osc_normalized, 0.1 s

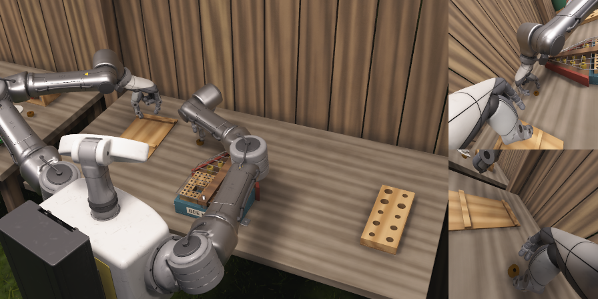R 693 277 48, 0 0 -100, 59 81 0, 41, tips 14 22 134, 25 80 136, 7 79 135, -11 43 71. L 556 372 173, 0 0 -100, -91 42 0, 21, tips 14 -24 134, 16 -77 135, 7 -47 80, -11 -43 71. Base. Camera -511 -834 1188, 62 51 -60, 61 -79 -4

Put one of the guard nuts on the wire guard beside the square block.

[-0.008, -0.003, -0.030, 0.000, 0.000, 0.000, 0.22, 0.000, 0.007, -0.001, 0.000, -0.012, -0.003, 0.000, 0.000, 0.000, 0.000, 0.000, 0.000, 0.000, 0.000, 0.000, 0.000, 0.000, 0.000, 0.58, 0.000, 0.000, 0.000, 0.000, 0.000, 0.000, 0.000, 0.000, 0.000, 0.000, 0.000, 0.000, 0.000, 0.000, 0.000]
